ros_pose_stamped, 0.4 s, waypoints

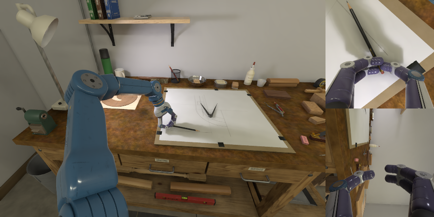R 730 -105 1059, 71 71 2, -13 10 99, 20, tips 0 -19 130, 12 18 131, -12 18 130. L 529 513 919, 23 -35 -91, -97 -1 -24, 0, tips 0 9 129, 12 -1 129, -12 -7 131. Camera 133 69 1462, 50 64 -58, 78 -62 -1
right_pose: {position: {x: 0.7301, y: -0.1045, z: 1.0593}, orientation: {x: 0.215, y: 0.664, z: 0.637, w: 0.326}}
right_gripper: {position: 0.0198}
right_thumb: {thumb_x: 0.0000, thumb_y: -0.0190, thumb_z: 0.1298}
right_index: {index_x: 0.0115, index_y: 0.0180, index_z: 0.1307}
right_middle: {middle_x: -0.0115, middle_y: 0.0179, middle_z: 0.1302}
left_pose: {position: {x: 0.5288, y: 0.5131, z: 0.9191}, orientation: {x: 0.681, y: -0.701, z: 0.208, w: 0.039}}
left_gripper: {position: 0.0000}
left_thumb: {thumb_x: 0.0000, thumb_y: 0.0088, thumb_z: 0.1294}
left_index: {index_x: 0.0115, index_y: -0.0007, index_z: 0.1294}
left_middle: {middle_x: -0.0115, middle_y: -0.0075, middle_z: 0.1310}

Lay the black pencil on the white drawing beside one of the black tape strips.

right_pose: {position: {x: 0.7301, y: -0.1042, z: 1.0594}, orientation: {x: 0.215, y: 0.664, z: 0.637, w: 0.326}}
right_thumb: {thumb_x: 0.0000, thumb_y: -0.0189, thumb_z: 0.1299}
right_index: {index_x: 0.0115, index_y: 0.0180, index_z: 0.1306}
right_middle: {middle_x: -0.0115, middle_y: 0.0180, middle_z: 0.1302}
left_pose: {position: {x: 0.5276, y: 0.5160, z: 0.9136}, orientation: {x: 0.678, y: -0.705, z: 0.205, w: 0.040}}
left_thumb: {thumb_x: 0.0000, thumb_y: 0.0057, thumb_z: 0.1278}
left_index: {index_x: 0.0115, index_y: -0.0008, index_z: 0.1297}
left_middle: {middle_x: -0.0115, middle_y: -0.0030, middle_z: 0.1285}
